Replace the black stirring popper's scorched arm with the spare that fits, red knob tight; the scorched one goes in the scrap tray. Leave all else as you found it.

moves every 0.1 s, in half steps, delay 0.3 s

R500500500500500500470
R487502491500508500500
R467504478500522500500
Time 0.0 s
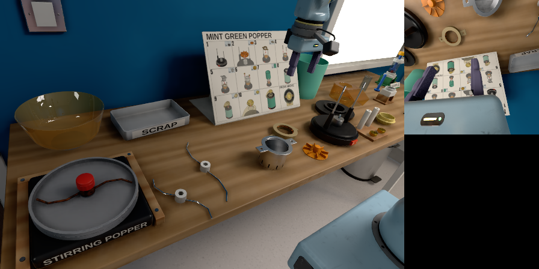C533 R566551410500600500415500448072e605460351

R440506463500536500500
R418506451500550500500
R408508443500556500500
R405508442500558500500
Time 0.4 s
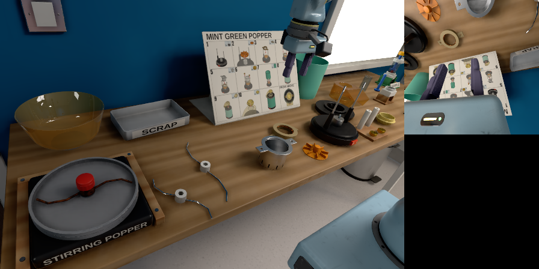C533 R561552407500600500409500458042e604460350

R405508442500560500500
R408508445500560500500
R409508447500558500500
R406508446500560500500
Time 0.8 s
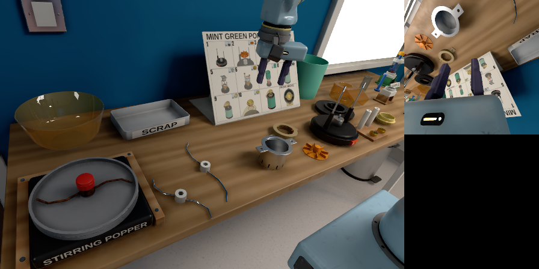C533 R541553394500600501400500499042e595461349

R406508446498560501500
R410510449498558501500
R413510449500558500500
R413512449501558502500
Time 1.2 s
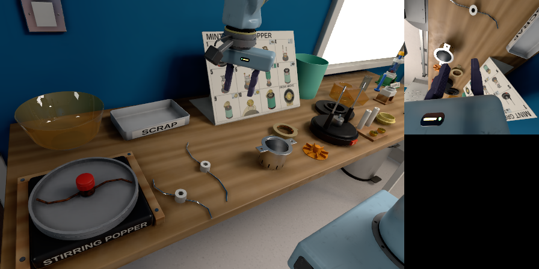C533 R518555381500600500412500548042e580466347

R413512449501558502500
R415514450500558500500
R415518450500558500500
R417520449501558502500
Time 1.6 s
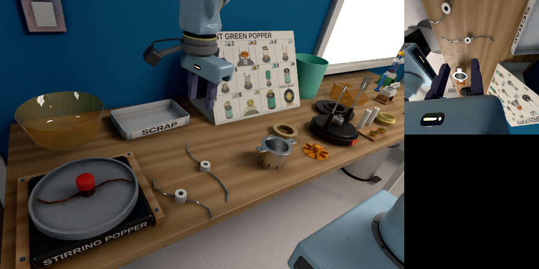C533 R501558371500600500437500577042e570470344

R418522451501558502500
R420526449501558502500
R423530450500556500500
R424534449500556500500e442560473
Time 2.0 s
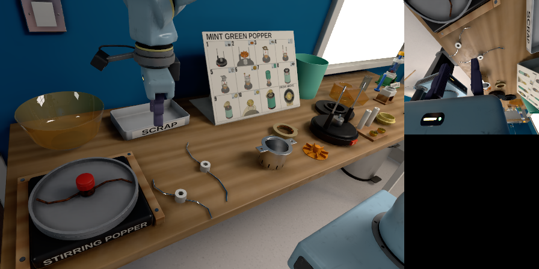C533 R482561360500600500476500597042e556478338

R431542452501560502500
R441552457501564502500e448564457
R459552467501558502500e457556449
R481548481500546500500e472542449
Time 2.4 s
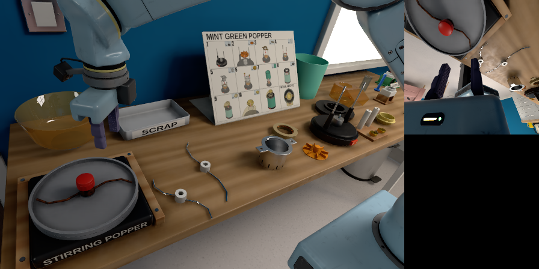C533 R465568348501600500519500598042e542491330

R497538495500534500500e481532453
R502526499501522502500e489520462
R502512499501512502500e496510476
Re498504489
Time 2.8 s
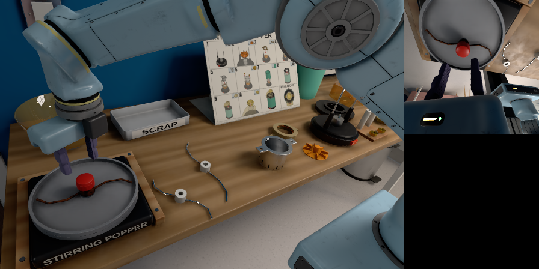C533 R458580342501600500558500581042e531505318

hold
R501500502
hold
hold
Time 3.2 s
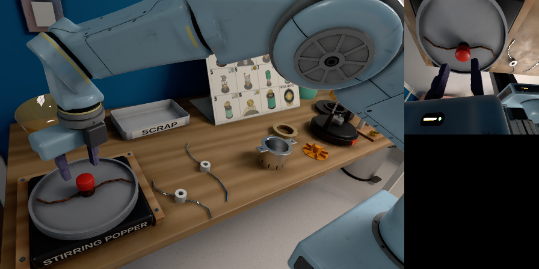C533 R458582342500600500562500578042e531506314

R503514498500518500500e493522467
R507530496500532500500e486544438
R503540493500526500500e484546446
R499538498500512500500e488534474
R497530499e491524489
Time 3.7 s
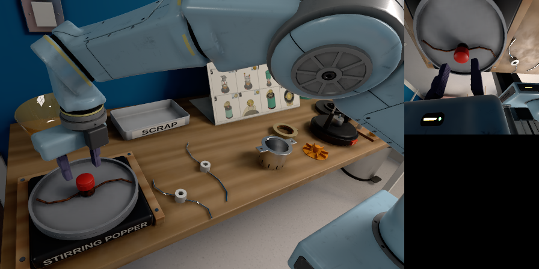C533 R459585341500600500571500570042e529511308

R496518493500500500460e496514493
R498506497500500500460e498508497
R500502500500500500460
hold
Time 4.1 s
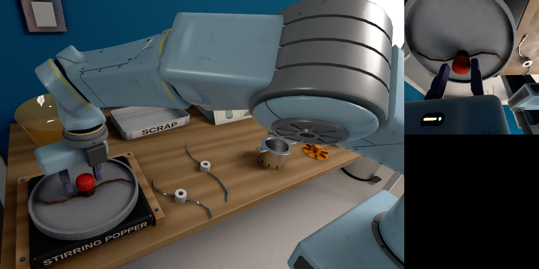C533 R459591341500600500575500566041e527516304

hold
hold
hold
hold
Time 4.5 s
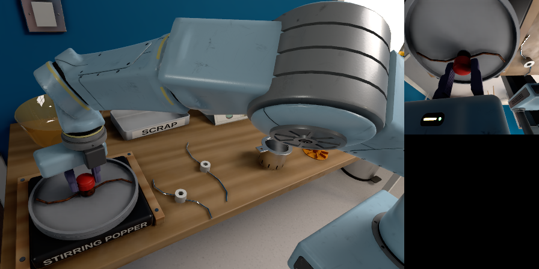C533 R458591340500600500575500566030e527517304

R498500501500488500500e499504498
R497500502500474500500e498508497
R495500503500456500500
R493500504500438500500
R489500505500414500500
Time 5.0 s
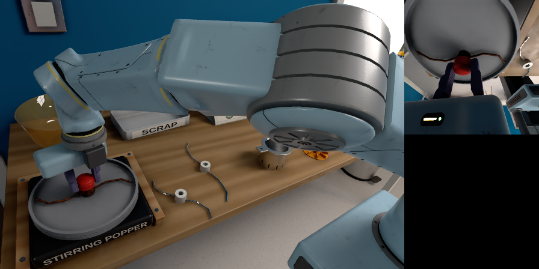C533 R458591341500600500571500570030e527517304

R486500504500396500500
R484502501497388499500
R484502498499386498500
R484502494497386499500
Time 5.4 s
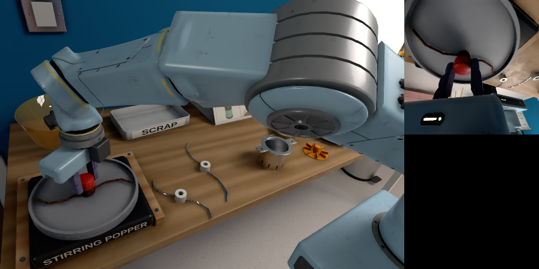C533 R456591342500600500515500599030e527515309

R486502490497384499500
R488502489497384499500
R490502485497386499500
R494502483499384498500
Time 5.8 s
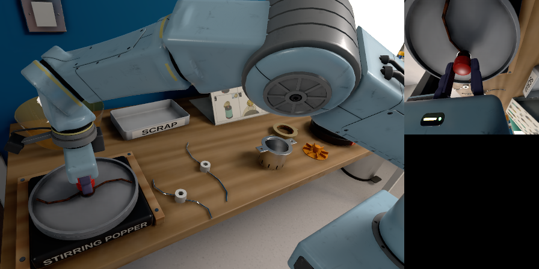C533 R453591341500600500443500582030e526515315

R496502483499384498500
R501502483499384498500
R504502483499386498500
R506502484499386498500
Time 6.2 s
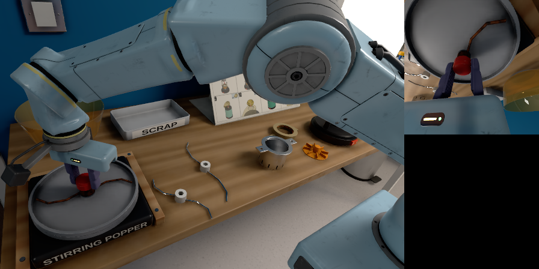C533 R452591338499600501400499499030e527513322

R510502486499388498500
R511502488499386498500
R513502491499386498500
R516500495499386498500
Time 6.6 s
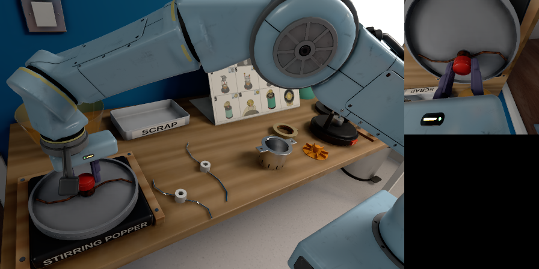C533 R452591336499600500428500430030e528511326

R515500497499386498500
R514500500499386498500
R514502503500386500500
R513502506500388500500
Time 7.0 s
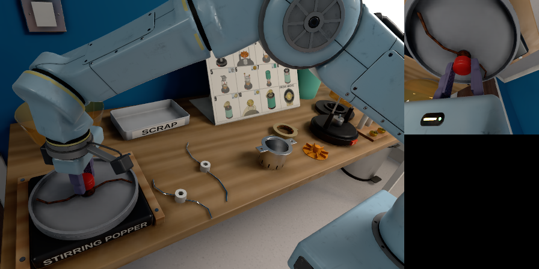C533 R456591334500600500517500401030e530508333

R511500510499388498500
R507500510499392498500
R505500511499396498500
R502500511497396499500
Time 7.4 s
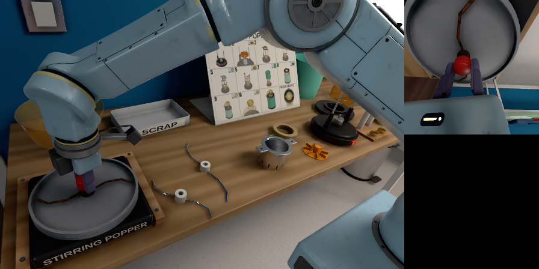C533 R458591336500600500579500439030e532506338

R500500512497396499500
R496500512499396498500
R495500510499400498500
R493500507499408498500e497522528
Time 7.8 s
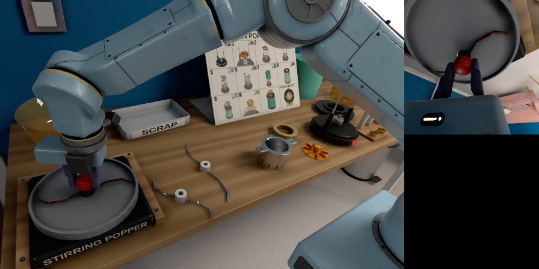C533 R459591339500600500597500524030e533507347

R493500504499428498500
R494500502499456498512
R497500499500478500500
hold
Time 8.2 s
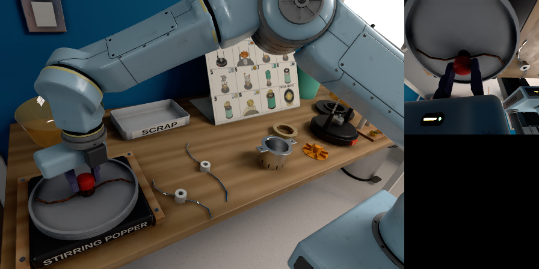C533 R458591341500600500562500579030e533511353

hold
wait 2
R504500500499524498500
R510500501499548498500
R512500497500570500500e505476478
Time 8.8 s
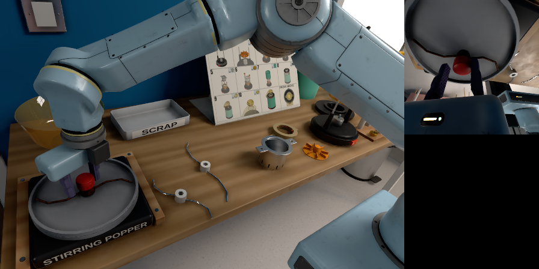C533 R458591341500600500553500585042e533511353

R509500492501588502500e503474467
R507500486501598502500
R506500484500602500500
R504500483500604500500
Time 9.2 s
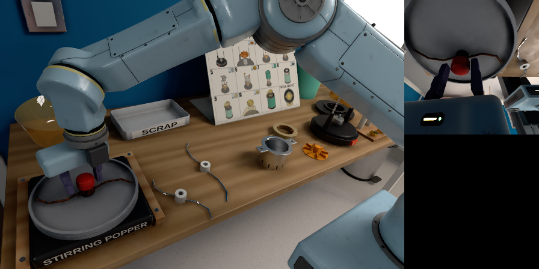C533 R459591341500600500577500564042e534509351

R498500482502606499500
R494500483502606499500
R491500482500606500500
R489500486500608500500
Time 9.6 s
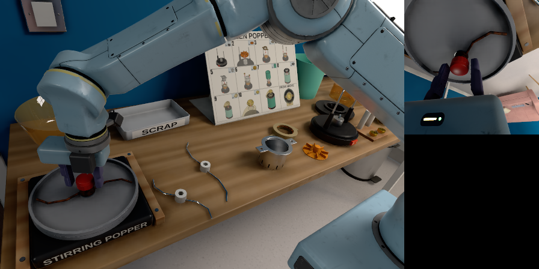C533 R460591338500600500600500494042e534505344

R485500491500608500500
R482500490502612499500
R481500493502614499500
R480502499500616500500
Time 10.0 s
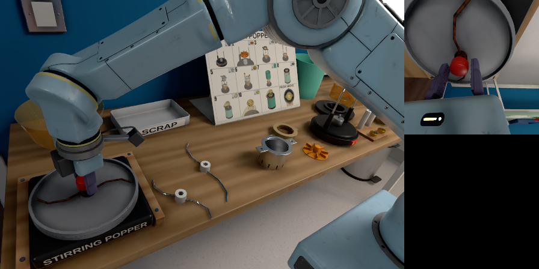C533 R458591334500600500556500417042e532506335

R480500506500616500500
R481500507502616499500
R483500511502618499500
R486500516501616502500
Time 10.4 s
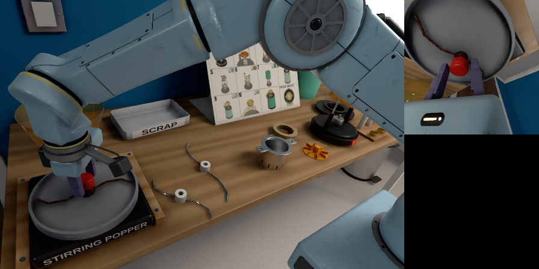C533 R454591333500600500474500404042e529510328

R490502518501616502500
R496500519500618500500
R499500520500618500500
R504500521500616500500
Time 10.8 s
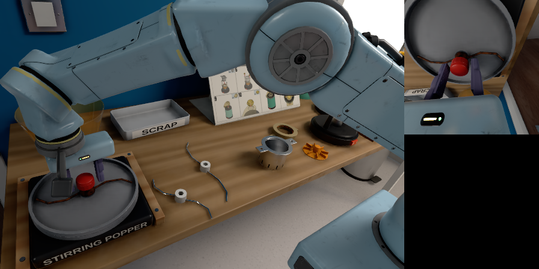C533 R451591335500600500414500449042e527513324

R507500519500616500500
R512500518500618500500
R516500514500618500500
R518500510500616500500
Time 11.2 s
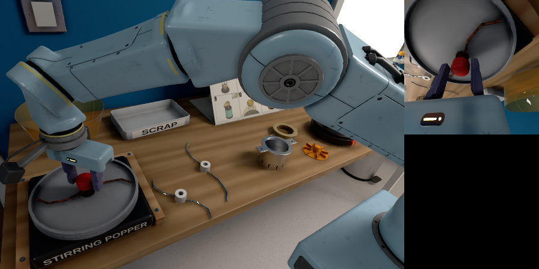C533 R451591340500600500411500545042e526516320

R518500505502616499500
R520500501502616499500
R521500496501616502500
R519500493501616502500e504510447
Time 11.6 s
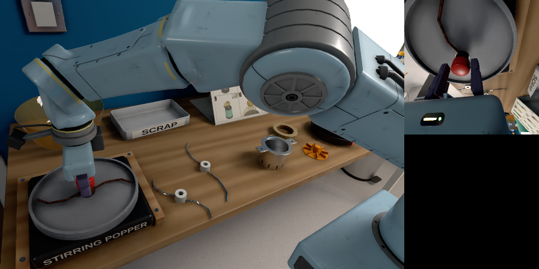C533 R454591343500600499479500598042e526515314

R511500491500592500500e498526449
R502500489502560499460e495534456
R499500491502530499460e497524473
R498502494500510500460e498512489
